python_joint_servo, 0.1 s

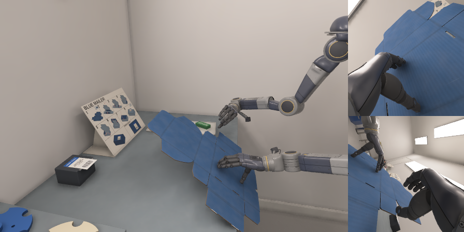R joints 23 31 14 45 76 -107 -145, 525 -204 951, 57 66 -49, -32 73 60, 52, tips 15 13 124, 21 80 125, 4 81 125, -12 81 122, -27 83 109. L joints -16 -7 -22 75 -97 -38 107, 469 37 838, 62 0 -78, -78 0 -62, 96, tips 14 14 122, 21 -106 124, 3 -107 125, -13 -107 122, -28 -104 102. Torso joints 697. Base. Camera 482 865 1388, 25 -90 -35, -97 -26 -3
right.servo_j([0.408, 0.547, 0.237, 0.780, 1.330, -1.864, -2.528])
right.gripper.move(0.052)
right.move_thumb(0.015, 0.013, 0.124)
right.move_index(0.021, 0.080, 0.125)
right.move_middle(0.004, 0.081, 0.125)
right.move_ring(-0.012, 0.081, 0.122)
right.move_little(-0.027, 0.083, 0.109)
left.servo_j([-0.281, -0.123, -0.384, 1.303, -1.700, -0.656, 1.867])
left.gripper.move(0.096)
left.move_thumb(0.014, 0.014, 0.122)
left.move_index(0.021, -0.106, 0.124)
left.move_middle(0.003, -0.107, 0.125)
left.move_ring(-0.013, -0.107, 0.122)
left.move_little(-0.028, -0.104, 0.102)
torso.move(0.697)
base.move(0.000, 0.000, 0.000)

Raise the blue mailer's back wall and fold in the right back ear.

right.servo_j([0.398, 0.659, 0.216, 0.540, 1.298, -1.789, -2.654])
right.move_middle(0.004, 0.080, 0.125)
left.servo_j([-0.311, -0.110, -0.369, 1.208, -1.916, -0.715, 2.097])
left.gripper.move(0.090)
left.move_thumb(0.015, 0.010, 0.123)
left.move_middle(0.004, -0.107, 0.125)
torso.move(0.696)
